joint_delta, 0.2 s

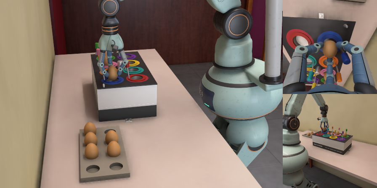R joints 1 21 109 0 43 26, 448 -13 181, -1 -1 -100, 89 -46 0, 38, tips 0 -26 147, 23 13 147, -24 13 147. Torso joints 284. Base. Camera 589 1263 655, -18 -90 -41, -98 20 -1

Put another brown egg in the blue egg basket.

R502513504500482498485t500507498i491495497m508496497 B500500500
